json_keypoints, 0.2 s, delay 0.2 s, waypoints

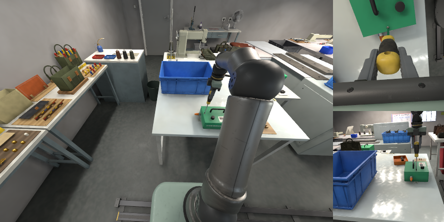R 587 -120 256, 0 -1 -100, -99 17 0, 31. Base. Camera 13 152 703, 69 2 -72, 2 -100 0
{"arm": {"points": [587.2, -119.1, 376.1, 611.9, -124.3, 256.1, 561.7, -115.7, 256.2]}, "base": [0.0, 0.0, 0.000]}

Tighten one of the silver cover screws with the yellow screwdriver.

{"arm": {"points": [586.2, -121.6, 376.9, 600.6, -106.9, 256.9, 571.5, -136.5, 256.9]}, "base": [0.2, 0.4, -0.001]}
